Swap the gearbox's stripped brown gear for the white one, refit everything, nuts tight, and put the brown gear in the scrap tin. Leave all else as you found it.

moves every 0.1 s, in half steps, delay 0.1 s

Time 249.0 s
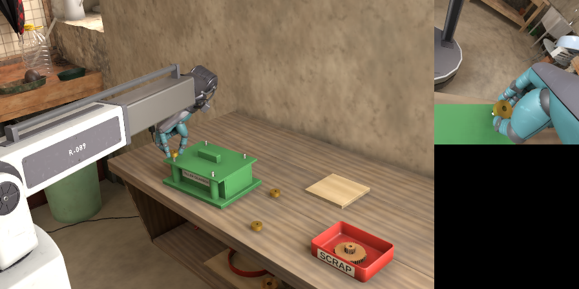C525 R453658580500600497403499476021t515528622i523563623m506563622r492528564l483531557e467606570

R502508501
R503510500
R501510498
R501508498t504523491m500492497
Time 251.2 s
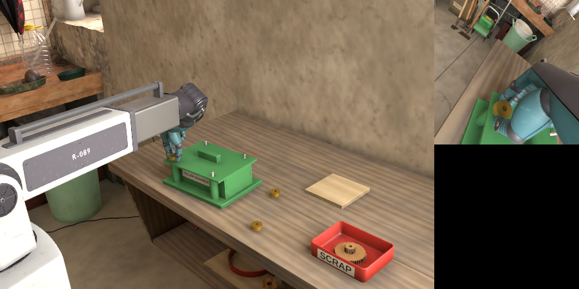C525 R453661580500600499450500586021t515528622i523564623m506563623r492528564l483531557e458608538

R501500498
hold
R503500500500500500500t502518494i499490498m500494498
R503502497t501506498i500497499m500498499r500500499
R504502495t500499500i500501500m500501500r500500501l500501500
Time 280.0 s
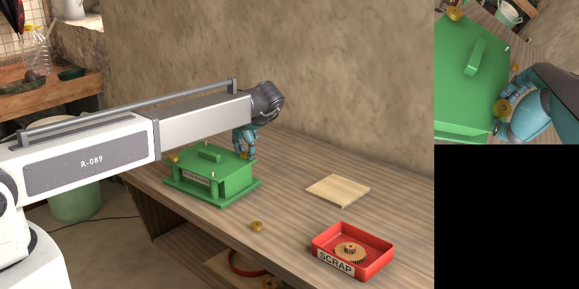C525 R506661578501600500449500586036t515522622i524573623m507573623r491531578l482533570e505609538

R500500500499500502500
hold
Ri500497500m500498500
Rt500503501i500493500m500495500
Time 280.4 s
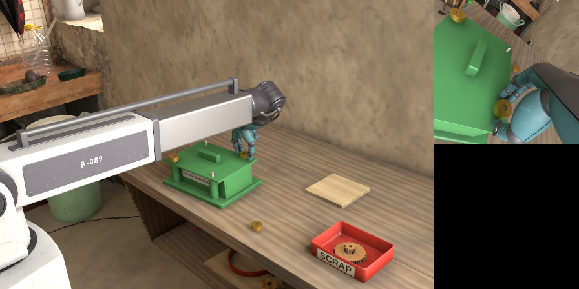C525 R506661578500600500448500585036t515522622i524573623m507573623r491531578l482533570e506609539

R500502500500502500500t500504501i500493500m500494500
Rt500504500i500493500m500494500
R502502501500504500500t500505500i500493499m500494500
R503502500500506500500t500506500i500497500m500494500
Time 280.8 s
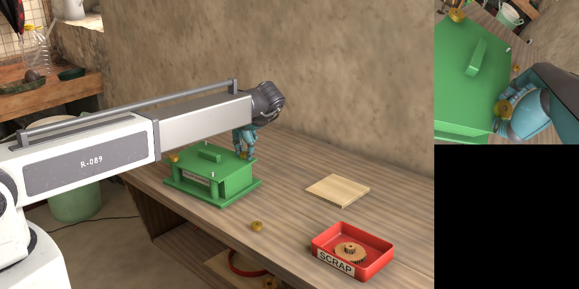C525 R506662578500600500449500586027t515525622i524566623m507568623r491531578l482533570e505609538

R501502498500506500500t500501500i500499500m500497500
R501502498500518500500t501512496i498493498m499494497r500500498l501500500
R501502498500534500500t503525490i497485496m499487494r500499496l501499497
R501502498500560500500t505536482i496479493m499480490
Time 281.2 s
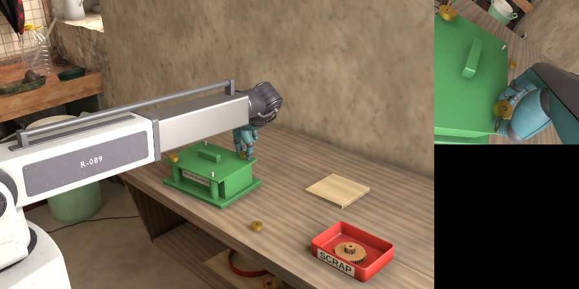C525 R506662578500600500459500591023t514527622i524564623m506565623r491531578l482532570e504609537

R502500501500586500500r500499496l502499496
R503500500500598500500i497479493m498480490r500499496l502500496
R503500500500602500500t507529487i498483495m497482492r500499496l502500496
R503500500500604500500t508526489i498485496m498483493r500499496l501499496
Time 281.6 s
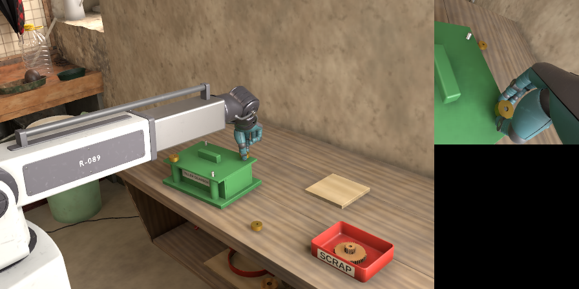C525 R505662578499600499512501599020t512529621i523563623m507565623r492530574l483531565e489609532

R503500500501602498500r500499496l500499496
R503500500500584497500t507524490m501484493r500499496l500499496
R504500498498566499500t507528488i497484495m500482492r500499496
R504500498500556500500t509531486i497484495m499480491r500499496l501500498
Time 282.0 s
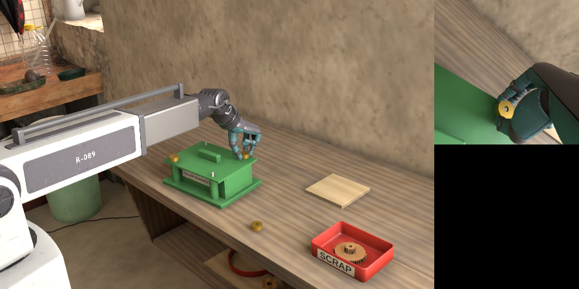C525 R505662578500600500579500562020t511529621i524561623m507566623r492529569l483530560e472609537

R504500495500552500500t511534483i496483494m498477489r500500496l500501498
R504500495497542500500t513535483r500500496
R504500495497530500500t515534483m495476488
R502500494499522502500t517535483r500500497
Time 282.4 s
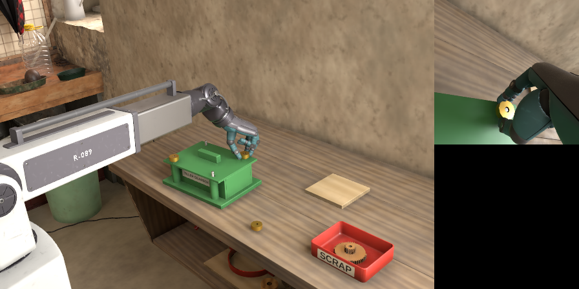C525 R505662579501600501594499535018t507529621i524559622m512566623r492528566l483531557e467609544

R504500493499520502500
R501498498500500500500t520535482i498487495m496474487
hold
Rt521536481i498488496
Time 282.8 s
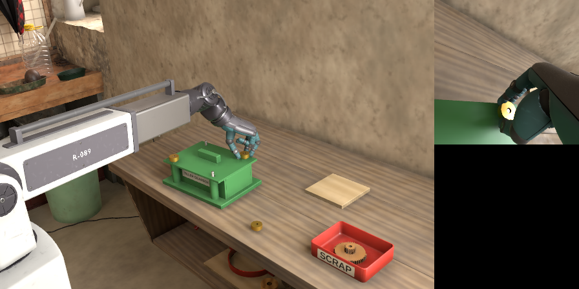C525 R505662579502600502596498529018t507529621i523557622m507568624r492528564l483531556e466609546

hold
Rt518536481i496486495m501478489
R503500500t516534483m501479490
R503500497499490502500t509517494i498493498m501490496r500500499
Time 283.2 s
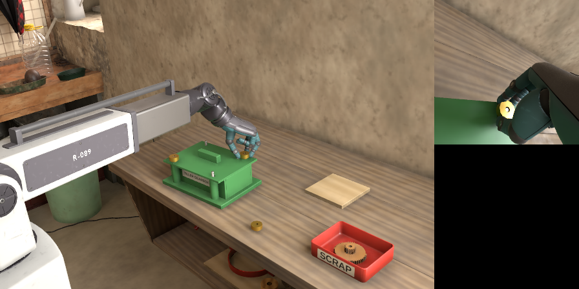C525 R505662579501600501596498529018t511529621i524559622m503565623r492528564l483531556e466609546

R504500493497472503500t499500500i501500500m501500500r500500501
R505500491499464502500t499499500i501500500m501501500r499500500
R504500495500466500500i500500499m501501500r500500499
R503500497500476500500t499500500i499500500m501501500r500500499
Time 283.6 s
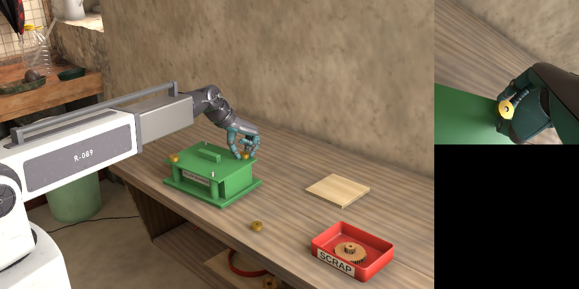C525 R505662578500600501588499548022t511527622i525562623m503566623r492528565l483531557e468609542

R503500497499488502500t499499499i499500500m501502500
Rt500495499i499504500m500506500r500500501l500500501
Rt502492500i499510500m501508500r500500505l500499505
R501500498500498500500t503494501i499512500m502506500r499502509l500500509
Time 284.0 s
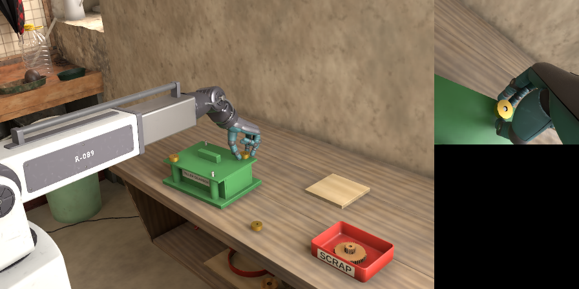C525 R506661578500600500583500555026t511526621i525564623m504569623r492528565l483531557e470609539

R500498500500492500500t503498501i499509500m502502500r499501506l500500508
R500498500500490500500t502501500i500502500m502499500r499501504l500501508
Rt502502500r500501503
Ri500498500r500501503l500502505
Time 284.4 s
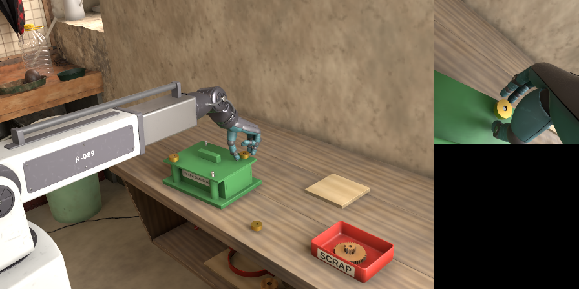C525 R506661578500600500580500560039t514521622i524575623m506574623r491530574l482531566e471609538

Rr500501503l500501502
Ri500501500m500499500l500501503
Rt500503500i500498500m500495500
R500502500500502500500t500505500i500496500m500494500
R500504500500504500500i500496500m500494500
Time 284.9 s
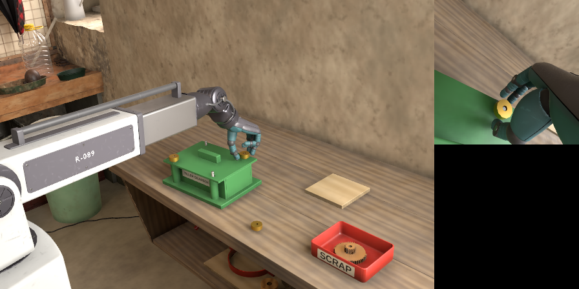C525 R506661578500600500580500560036t515522622i524574623m506572623r491531578l482532570e471609538

Rt500504500i500496500m500494500
R503502500500504500500t500504500i500496500m500499499
R501502498500506500500t500504500i500496500m500500499
R500502500499516502500t500499500i500496500
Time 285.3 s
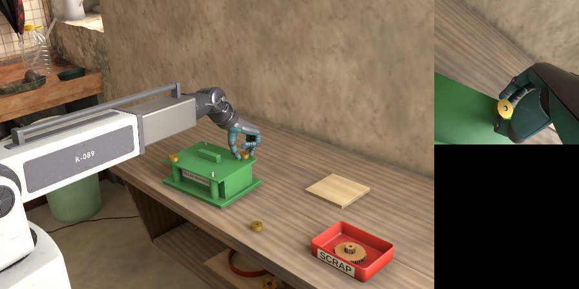C525 R506662578500600500582499557025t515527622i524568623m506568623r491531578l482532570e470609539

R500502500499530502500t500500499i500498500m500499500
R502500501500534500500t502514495i499493498m500491497r500500498l501500499
R503500500500530500500t503528489i498487496m499484494r500499496l501499497
R501500498500534500500t505535483i497482494m499480491l502499496
